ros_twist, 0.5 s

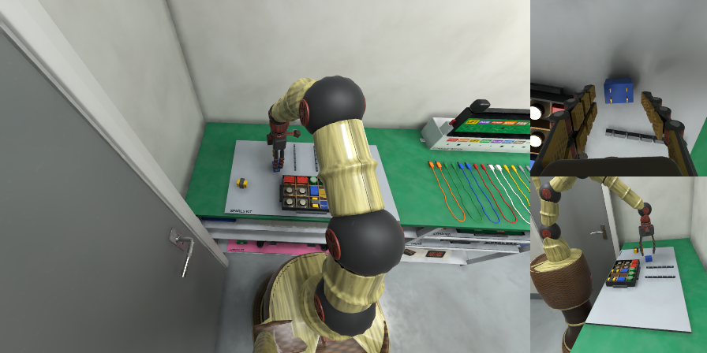R 642 27 938, 0 0 -100, 100 1 0, 64. Base. Camera 49 181 1736, 53 -9 -84, -16 -99 0

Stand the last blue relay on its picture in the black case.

twist: {linear: {x: 0.003, y: 0.000, z: -0.045}, angular: {x: 0.00, y: 0.00, z: 0.02}}
gripper: {position: 0.064}
cmd_vel: {linear: {x: 0.000, y: 0.000}, angular: {z: 0.000}}
